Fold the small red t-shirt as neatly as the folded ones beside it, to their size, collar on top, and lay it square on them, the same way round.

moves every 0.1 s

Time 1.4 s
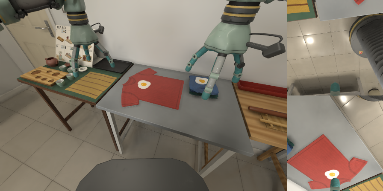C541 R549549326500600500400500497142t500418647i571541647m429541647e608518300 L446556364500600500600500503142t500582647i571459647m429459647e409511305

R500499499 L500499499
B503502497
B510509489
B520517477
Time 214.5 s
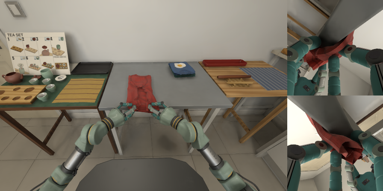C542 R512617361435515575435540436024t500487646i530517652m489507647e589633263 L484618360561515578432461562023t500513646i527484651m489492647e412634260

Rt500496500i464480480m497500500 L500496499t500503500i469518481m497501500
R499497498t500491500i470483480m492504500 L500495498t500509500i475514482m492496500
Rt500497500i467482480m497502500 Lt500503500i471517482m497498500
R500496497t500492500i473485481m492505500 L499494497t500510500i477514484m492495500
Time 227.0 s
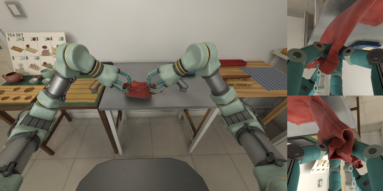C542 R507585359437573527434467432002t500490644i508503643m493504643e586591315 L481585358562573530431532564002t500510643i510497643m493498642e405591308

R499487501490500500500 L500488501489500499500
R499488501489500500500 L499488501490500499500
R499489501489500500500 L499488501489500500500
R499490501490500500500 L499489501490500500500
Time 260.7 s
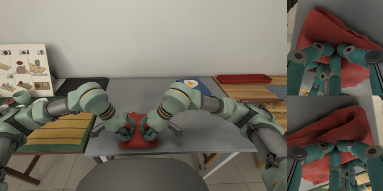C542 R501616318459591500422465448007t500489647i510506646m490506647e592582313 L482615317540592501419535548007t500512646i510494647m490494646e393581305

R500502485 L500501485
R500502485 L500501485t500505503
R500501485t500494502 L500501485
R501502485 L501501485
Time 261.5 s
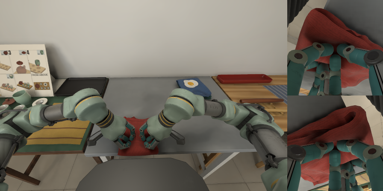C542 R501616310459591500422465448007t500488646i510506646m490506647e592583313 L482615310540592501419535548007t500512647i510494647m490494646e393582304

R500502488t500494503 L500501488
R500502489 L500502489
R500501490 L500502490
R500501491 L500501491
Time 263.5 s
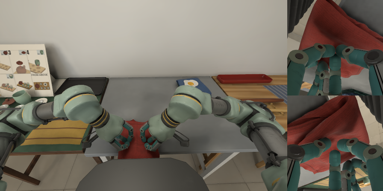C542 R502608306456590500423462449010t500485648i511506647m490506647e592581313 L482608306544590501421538548004t500511646i509495646m492495645e391580304

R513478500499499508500t500503499 L488479499500501491500
R514479500500499508500 L486479499500500491500
R512484500500500506500 L489484498500500493500
R507490499500500504500 L493490498
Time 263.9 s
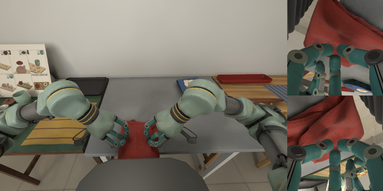C542 R506602306449586499427455448008t500488647i511506647m490506647e599581309 L478602306552586501425545549007t500512646i510494647m490494646e385580298

hold
hold
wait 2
R500499500 L500499500
R500499501 L500499501 B499500500
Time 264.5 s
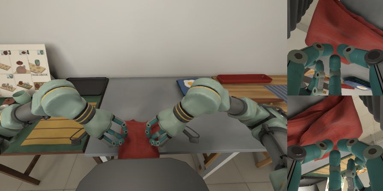C542 R506601306447585498428454449008t500488647i511506647m490506647e600581309 L478601306553585501426546549007t500512646i510494647m490494646e383580297

R500499502 L500499502 B497500500
R501499503 L501499503 B496500500
R501498504 L501499504 B495500500
R501498506 L501499506 B494501500
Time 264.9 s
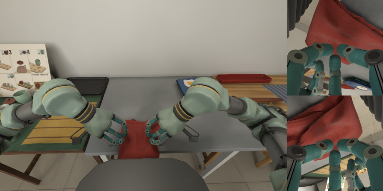C542 R506601307447585498428454449008t500488647i511506647m490506647e600581308 L478601307553585501426546549007t500512646i510494647m490494646e383580297

R500499508 L501499508 B493501500
R500499509 L500498509 B492501500
R500499510 L500498510 B491500500
R501499512 L501499512 B490500500
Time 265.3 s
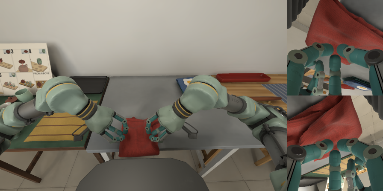C542 R507600310447585498428454448008t500488647i511506647m490506647e602579309 L479599309553585502425546548007t500512646i510494647m490494646e385578295

R501499513 L501499512 B489500500
R501499514 L501499514 B488501500
R500499515 L500499515 B487501500
R500498516 L500498517 B487501500
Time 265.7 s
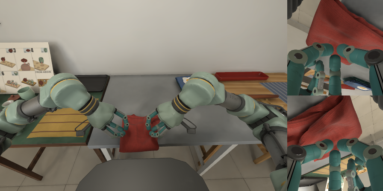C542 R508603317447585498428454448008t500488647i511506647m490506647e602581312 L479602316553585501425546548007t500512646i510494647m490494646e386580300

R500499517 L501499518 B486501500
R501499518 L501499519 B485501500
R501499519 L501499519 B484501500
R501498520 L501499519 B484501500
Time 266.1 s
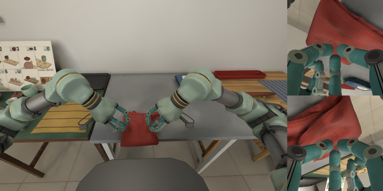C542 R508600318447585498428454449008t500488647i511506647m490506647e602578307 L479600318553585501426546549007t500512646i510494647m490494646e387577297

R501498521 L501498521 B483501500
R501499522 L501499522 B483501500
R501499522 L501498523 B482501500
R501499523 L501499522 B482501500
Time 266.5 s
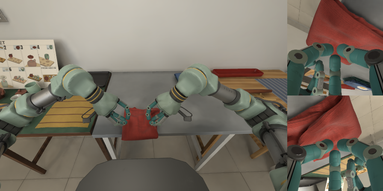C542 R509599327447585498428454448008t500488647i511506647m490506647e601576309 L480599326553585501426546548007t500512646i510494647m490494646e389576300

R501499523 L501499523 B481501500
R501498523 L501499523 B482501500
R501499523 L501499523 B481501500
R501499524 L501499524 B481501500
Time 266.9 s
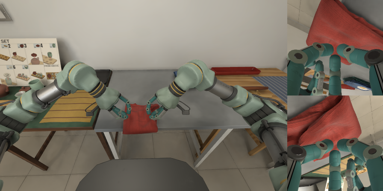C542 R509602330447585498428454448008t500488647i511506647m490506647e600578307 L480601329553585501426546548007t500512646i510494647m490494646e391577297

R501499524 L501499524 B481502500
R501498523 L501498523 B482502500
R501499524 L500499523 B482501500
R501499524 L500499523 B482501500
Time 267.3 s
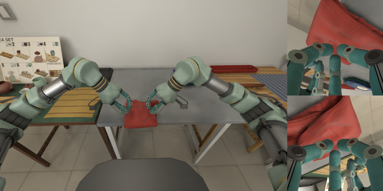C542 R505600339447585499427454450008t500488647i511506647m490506647e594574308 L477599339554584500427546550007t500512646i510494647m490494646e390574304

R501499523 L501499523 B482501500
R501498522 L501498522 B482501500
R500498521 L501499522 B482501500
R501499521 L501498521 B483501500
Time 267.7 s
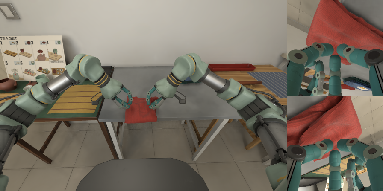C542 R510601349447585498428454448008t500488647i511506647m490506647e596574313 L481601348553585501426546548007t500512646i510494647m490494646e397574306

R501499521 L501499521 B484501500
R501499520 L501499520 B485501500
R501499520 L501499520 B485501500
R501498518 L500498518 B485501500
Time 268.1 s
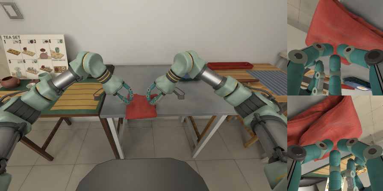C541 R511599356447585498428454449008t500488647i511506647m490506647e595570315 L482598355553585501426546549007t500512646i510494647m490494646e401570310

R501498517 L500498517 B486501500
R501498516 L501498516 B487501500
R500499515 L501499515 B488500500
R500500514 L501500515 B489500500
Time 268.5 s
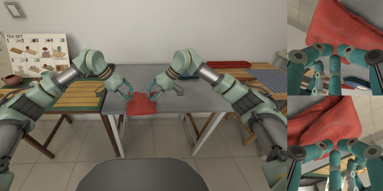C542 R510601360447585498427454449008t500488647i511506647m490506647e591571315 L481600360554584501426546549007t500512646i510494647m490494646e403570311

R501499513 L501499512 B490501500
R501498511 L501498511 B491501500
R500498510 L499498510 B492501500
R499498508 L500498509 B493500500
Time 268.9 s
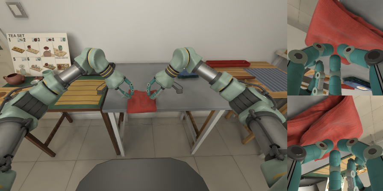C542 R508601363447585498428454448008t500488647i511506647m490506647e587569316 L479600362553584501426546548007t500512646i510494647m490494646e403569310

R501499508 L501499508 B494500500
R501499506 L501499506 B495500500
R501499505 L501499504 B496500500
L500499503
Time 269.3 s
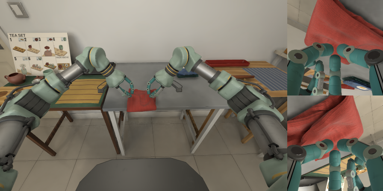C542 R511603366447585498428454448008t500488647i511506647m490506647e589570317 L483602365553585501426546548007t500512646i510494647m490494646e408570312

hold
R500499500
R500499500
hold
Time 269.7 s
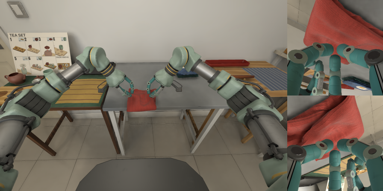C542 R511603366447585498428454448008t500488647i511506647m490506647e589570317 L483602366553584501426546548007t500512646i510494647m490494646e408570312

hold
R501498493507499503500t500498500i501501500m499501500 L499499493507501498500t500502500i502499500m498499500
R501498488513499506500t500496500i503502500m497502500 L499499488513501495500t500504500i503498500m497498500
R502498483519498508500 L498499483519502493500
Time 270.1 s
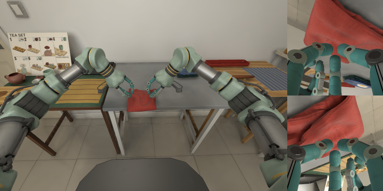C542 R511603365446584502429455446010t500487647i511507646m489506647e591572316 L483602365555584505427545551010t500513646i511494646m489494646e406572310

R502497481521498509500t500497500i503502500m497502500 L499498481522502492500t500504500i504498500m496498500
R503497481522498509500t500498500m497502500 L499498481523502492500
R502498482523498510500t500497500i503502500m496502500 L499499482523502492500t500503500i503498500m496498500
R502499483523498510500t500497500m497502500 L499499483523502492500
